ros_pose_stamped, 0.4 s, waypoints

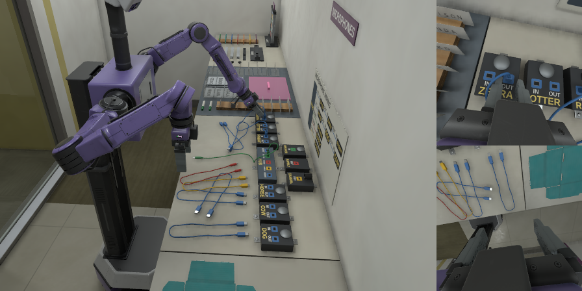R 347 -428 330, 0 0 -100, 0 -100 0, 94. L 634 388 76, 64 1 -77, -1 -100 -2, 28. Base. Camera 508 -1311 951, -5 84 -54, 100 6 0
right_pose: {position: {x: 0.3468, y: -0.4284, z: 0.3302}, orientation: {x: 1.000, y: 0.000, z: 0.000, w: 0.000}}
right_gripper: {position: 0.0940}
left_pose: {position: {x: 0.6344, y: 0.3878, z: 0.0756}, orientation: {x: -0.940, y: 0.007, z: -0.342, w: 0.008}}
left_gripper: {position: 0.0277}
base: {forward: 0.0000, left: 0.0000, turn_left: 0.000}

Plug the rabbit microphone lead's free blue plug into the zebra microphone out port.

right_pose: {position: {x: 0.3458, y: -0.4287, z: 0.3303}, orientation: {x: 1.000, y: 0.001, z: 0.001, w: 0.001}}
left_pose: {position: {x: 0.5716, y: 0.3528, z: 0.1393}, orientation: {x: -0.958, y: -0.073, z: -0.269, w: -0.068}}
left_gripper: {position: 0.0278}
